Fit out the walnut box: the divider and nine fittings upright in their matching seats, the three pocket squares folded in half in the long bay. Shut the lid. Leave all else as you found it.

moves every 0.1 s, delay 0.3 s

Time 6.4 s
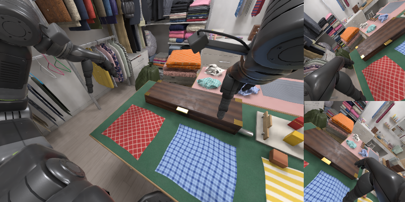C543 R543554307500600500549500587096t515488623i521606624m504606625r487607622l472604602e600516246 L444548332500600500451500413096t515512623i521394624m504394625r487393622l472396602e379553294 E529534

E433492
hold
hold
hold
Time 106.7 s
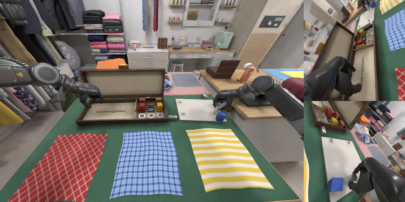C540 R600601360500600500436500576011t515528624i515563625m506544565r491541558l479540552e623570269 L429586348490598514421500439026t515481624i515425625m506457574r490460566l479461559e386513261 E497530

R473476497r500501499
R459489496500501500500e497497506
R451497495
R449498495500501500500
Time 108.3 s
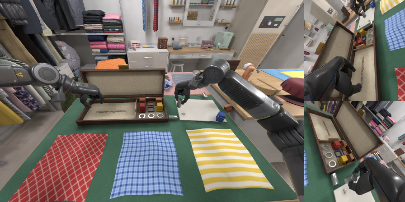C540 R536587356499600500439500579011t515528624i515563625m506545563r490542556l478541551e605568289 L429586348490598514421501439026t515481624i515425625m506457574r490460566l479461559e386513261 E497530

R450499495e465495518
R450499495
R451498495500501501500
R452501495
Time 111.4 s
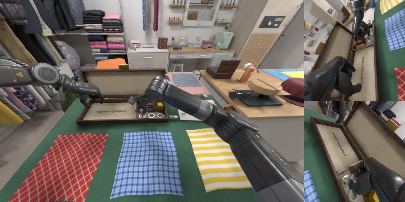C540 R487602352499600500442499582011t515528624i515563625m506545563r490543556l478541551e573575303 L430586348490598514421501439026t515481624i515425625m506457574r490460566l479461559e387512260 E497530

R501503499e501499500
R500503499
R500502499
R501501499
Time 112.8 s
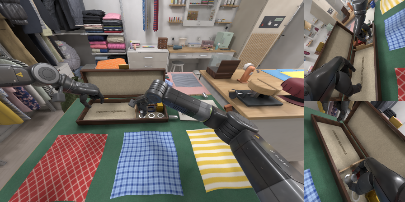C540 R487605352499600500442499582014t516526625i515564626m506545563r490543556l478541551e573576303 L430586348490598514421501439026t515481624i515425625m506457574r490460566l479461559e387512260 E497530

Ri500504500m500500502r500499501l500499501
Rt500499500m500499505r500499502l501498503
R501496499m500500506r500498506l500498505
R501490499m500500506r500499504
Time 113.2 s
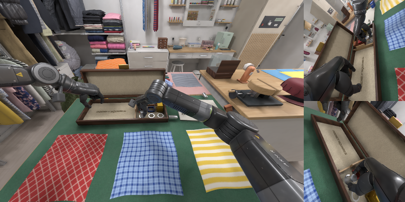C540 R487605352499600500442499582018t515524625i515568626m506545563r490543556l478541551e573576303 L430586348490598514421501439026t515481624i515425625m506457574r490460566l479461559e387512260 E497530

R501483499m500500506
R502476500m500499504r500498503l501500502
R511476501501502498500m500499503r500498503
R526481504502504495500r500499503
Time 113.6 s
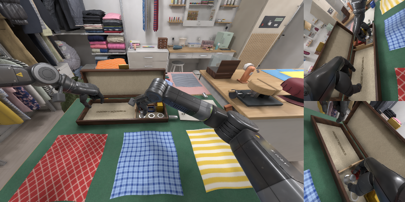C540 R487602352499600500442499582020t515523625i515571626m506544570r490541561l478539556e573575303 L430586348490598514421501439026t515481624i515425625m506457574r490460566l479461559e387512260 E497530

R540489507502506492500t500499500r500500502l500500502
R547493509502507491500
R548495509503508490500i500501500r500501501l500500502e523489495
R548496509503508490500r500501501e523489494
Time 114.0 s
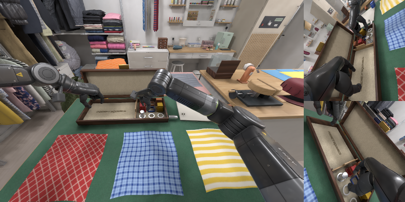C540 R494594353504600502446501584019t515523625i515571626m507543574r490539564l479539557e575570304 L430586348490598514421501439026t515481624i515425625m506457574r490460566l479461559e387512260 E497530

R549496509503508490500t500499500e522491493
R549496509503508490500e521493492
R549496509503508490500t500499500i500501500e520493492
R549496510503508490500e518493492
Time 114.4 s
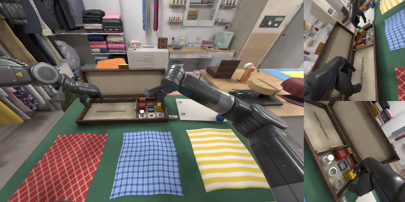C540 R515592357518598504456504590020t515522625i515572626m507543574r490540566l479539560e585566301 L429586348490598514421501439026t515481624i515425625m506457574r490460566l479461559e387512260 E497530

R549497510502508490500t500499500e517494491
R549496509503508490500e517494491
R549496509503508490500t500499500i500501500
R549497509503507490500t500499500
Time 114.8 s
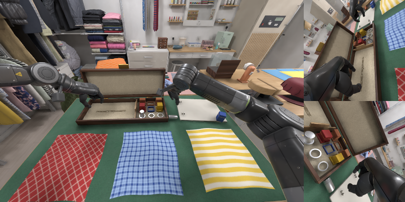C540 R536591361533594505467506594022t515521625i515573626m507543574r490540566l479539560e593563298 L429586348490598514421501439026t515481624i515425625m506457574r490460566l479461559e386512260 E497530

R548497510503507490500t500499500
R548497510503508489500t500499500
R548499509503507489500
R547504506503505489500e513498490
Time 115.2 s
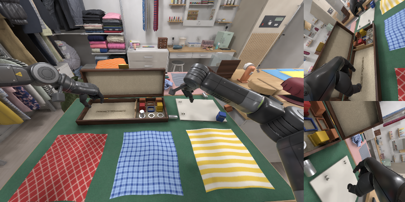C540 R557590365546589505479506598023t515520624i515573626m507543574r490540566l479539560e601561293 L429586348490598514421501439026t515481624i515425625m506457574r490460566l479461559e386512260 E497530

R548510504502504488500e515500488
R547513503502502487500e514503488
R546517502502501486500e514506488
R546517502502501486500
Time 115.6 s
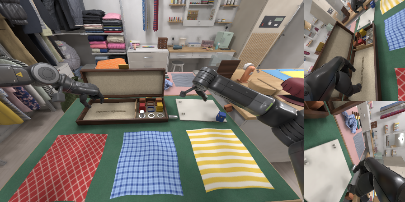C540 R577591369560580503489505599024t515520624i515574626m507543574r490540566l479539560e606560289 L429586348490598514421501439026t515481624i515425625m506457574r490460566l479461559e386513260 E497530

R545518502502501487500
R543518502502501489500
R538519500501500492500
R530516500501500496500
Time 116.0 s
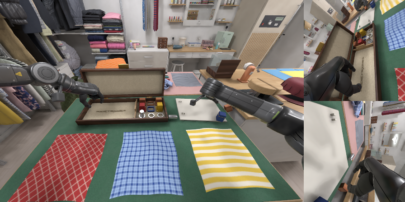C540 R598597370575566503492505600024t515520624i515574626m507543574r490540566l479539560e612562284 L429586348490598514421501439026t515481624i515425625m506457574r490460566l479461559e386512260 E497530

R522513500
R513509500
R508505499
hold
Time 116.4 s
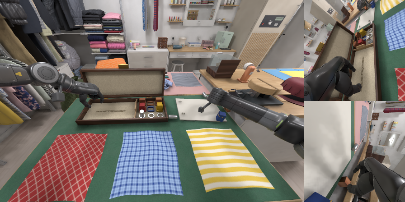C540 R612605371581559503493504600024t515520624i515574626m507543574r490540566l479539560e616565279 L429586348490598514421501439026t515481624i515425625m506457574r490460566l479461559e386512260 E497530

hold
hold
hold
hold
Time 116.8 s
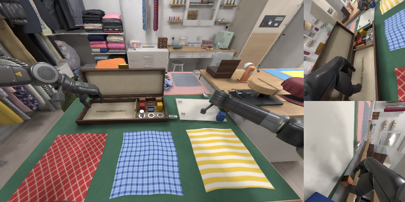C540 R615607371581559503493504600024t515520624i515574626m507543574r490540566l479539560e617566277 L429586348490598514421501439026t515481624i515425625m506457574r490460566l479461559e386512260 E497530

R498498499
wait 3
R501499500
R503500500499500499500
R505501500498501499500
R505502500498501499500
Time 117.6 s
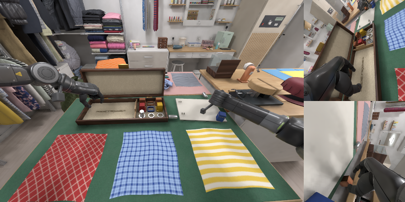C540 R615607371581559503493504600024t515520624i515574626m507543574r490540566l479539560e617566277 L429586348490598514421500439026t515481624i515425625m506457574r490460566l479461559e386512260 E497530

R505501500498501500500
R505501500498500500500
R505501500498500499500
R505502500498501499500e498496502
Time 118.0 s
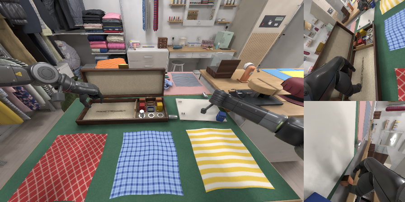C540 R617607371581558501494506600024t515520624i515574626m507543574r490540566l479539560e617566278 L429586348490598514421500439026t515481624i515425625m506457574r490460566l479461559e386512260 E497530

R505502500e498497502
R505501500
R505503498
R505502499
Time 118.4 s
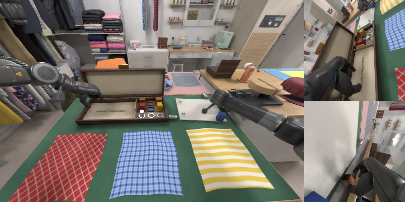C540 R619609371582558499495510599024t515520624i515574626m507543574r490540566l479539560e616566279 L429586348490598514421500439026t515481624i515425625m506457574r490460566l479461559e386512260 E497530

R504501499
R504501499
R505502499
R505502499
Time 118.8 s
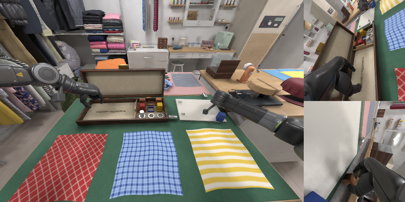C540 R621610372582558498495510599024t515520624i515574626m507543574r490540566l479539560e617566278 L429586348490598514421501439026t515481624i515425625m506457574r490460566l479461559e386513260 E497530

R505502499
R503501499
hold
hold
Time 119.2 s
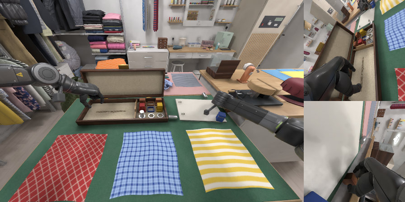C540 R623612372582558498495510599024t515520624i515574626m507543574r490540566l479539560e617567278 L429586348490598514421500439026t515481624i515425625m506457574r490460566l479461559e386513260 E497530

Rt500503500i500497500
Rt500504499i500495499
Rt500502500i500497500
Rt500503499i500496499
Rt501507499i501492499m500500498r500500498l500500498
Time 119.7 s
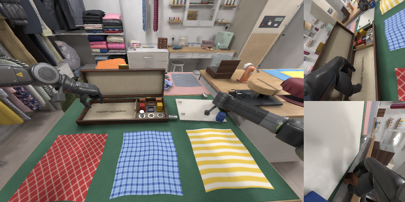C540 R624612372582558498495510599022t515521624i515572626m507543574r490540566l479539560e617567278 L429586348490598514421501439026t515481624i515425625m506457574r490460566l479461559e386513260 E497530

Rt500501500i500501500m500501500r499500500l501500500
Rt500498501
Rr500500501l500500501
hold
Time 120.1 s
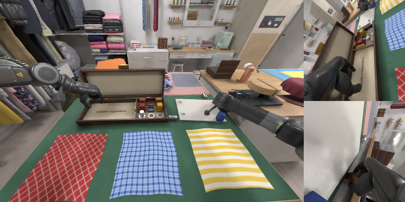C540 R624612372582558498495510599013t515527623i516565625m507543573r490540565l479539559e617567278 L429586348490598514421500439026t515481624i515425625m506457574r490460566l479461559e386513260 E497530

hold
Rt500506500i500495500
hold
Rt500506500i500495500
Rt500501500i500495500
Ri500495500
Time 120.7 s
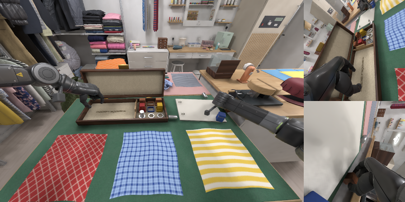C540 R624612372582558498495510599018t515524625i515570625m507544574r490540566l479539560e617567278 L429586348490598514421500439026t515481624i515425625m506457574r490460566l479461559e386513260 E497530

Rt500501500i500499500
Rt501509498i501494498l500500499
Rt501517495i502487495m500500497r500500497l501500497
Rt502522493i503481493
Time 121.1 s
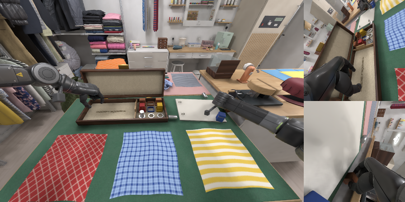C540 R624612372582558498495510599012t515527625i515564626m507544574r490540566l479539560e617567278 L429586348490598514421501439026t515481624i515425625m506457574r490460566l479461559e386513261 E497530

Rm500500497r500500497
Rm500500497r500500497l501500497
Rm500500497
Rm500500497r500500497
Rm500500497r500500497l500500498
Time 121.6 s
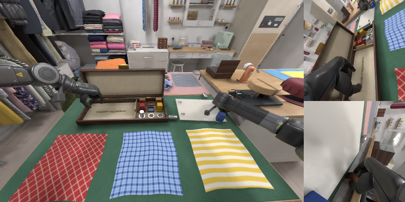C540 R624612372582558498495510599009t515530624i516563625m507544571r490540563l479539557e617567278 L429586348490598514421500439026t515481624i515425625m506457574r490460566l479461559e386513261 E497530

hold
Rm500500497r500501498l500501498
R498497500500500499500
R497495500500500498500m500500497r499501499l500501499
R496494500500500497500
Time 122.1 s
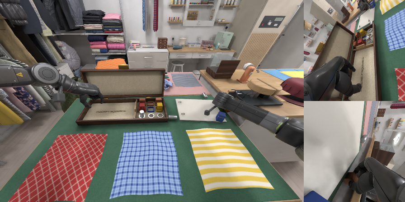C540 R624612372582558498495510599009t515530624i516563625m507544566r491540559l479539553e617567278 L429586348490598514421500439026t515481624i515425625m506457574r490460566l479461559e386513261 E497530

R496494499500500497500r499501499l500501499
R496494499500500497500
R496494500500500497500
R496495500500500497500m500501500r500501499l500501499
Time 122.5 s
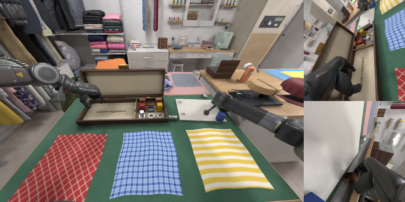C540 R623611372583556498496510599009t515530624i516563625m507544563r490541557l479540552e617567278 L429586348490598514421500439026t515481624i515425625m506457574r490460566l479461559e386513260 E497530

R496495500500500497500
R496495499500500497500
R496494499501500497500
R496494499501500497500
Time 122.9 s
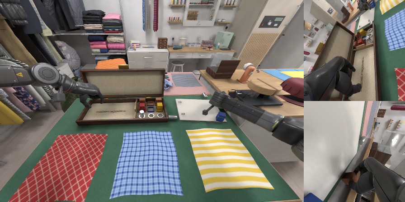C540 R622609372586552498496510599009t515530624i516563625m507545563r490542556l478542551e615566280 L429586348490598514421500439026t515481624i515425625m506457574r490460566l479461559e386513260 E497530

R495495500500500498500
R495495500500500498500
R496495500500500497500
hold
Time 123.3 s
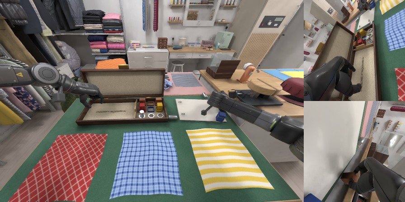C540 R620608372588548499496510599010t515530624i516563625m507545563r490542556l478542551e615566280 L429586348490598514421500439026t515481624i515425625m506457574r490460566l479461559e386513260 E497530

R499498499
hold
hold
hold
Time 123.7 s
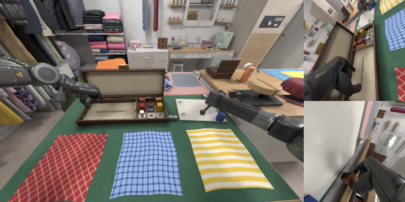C540 R619606372589545499497510599010t515530624i516563625m507545563r490542556l478542551e614566281 L429586348490598514421501439026t515481624i515425625m506457574r490460566l479461559e386513260 E497530

hold
R500499499
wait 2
R497497499
R494494499
R488489499
R483485499
R477482499500500502500
R471480499501500504500
